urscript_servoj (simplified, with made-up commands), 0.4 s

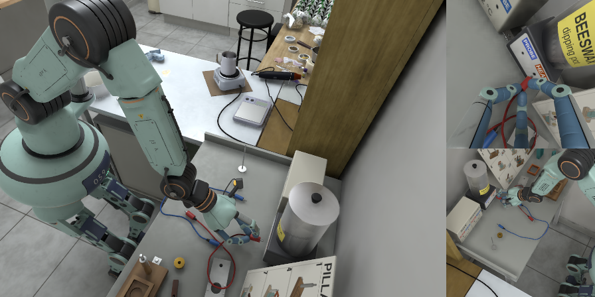R joints 14 36 117 -19 -30 74, 575 -112 49, 73 -3 -68, 26 -91 33, 12, tips 0 -7 145, 19 12 147, -9 8 145. Torso joints 253. Base. Camera 563 -449 745, -14 66 -74, 97 24 4
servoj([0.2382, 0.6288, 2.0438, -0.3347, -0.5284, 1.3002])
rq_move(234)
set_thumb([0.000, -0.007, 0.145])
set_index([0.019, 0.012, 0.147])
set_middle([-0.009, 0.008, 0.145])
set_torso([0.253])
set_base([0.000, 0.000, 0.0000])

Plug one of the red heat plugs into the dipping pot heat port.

servoj([0.2255, 0.6469, 2.0358, -0.2585, -0.5662, 1.2563])
rq_move(255)
set_thumb([0.000, -0.002, 0.143])
set_index([0.019, 0.011, 0.147])
set_middle([-0.002, 0.000, 0.140])
